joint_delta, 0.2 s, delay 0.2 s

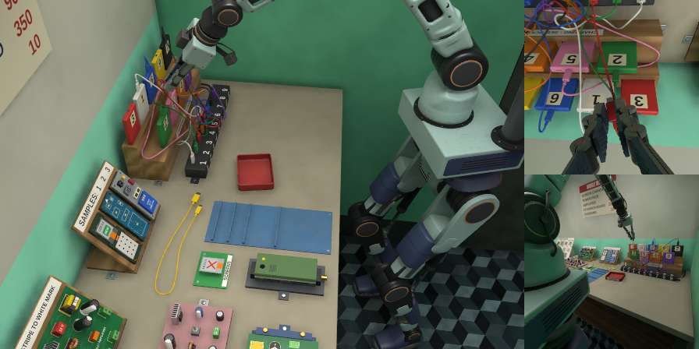R joints 7 33 -6 88 -15 26 5, 707 -174 280, 52 -26 -82, 13 97 -23, 11. Torso joints 398. Base. Camera 676 949 1044, -13 -69 -71, -98 18 0

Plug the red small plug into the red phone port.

R492518492490517434539489 B500500500
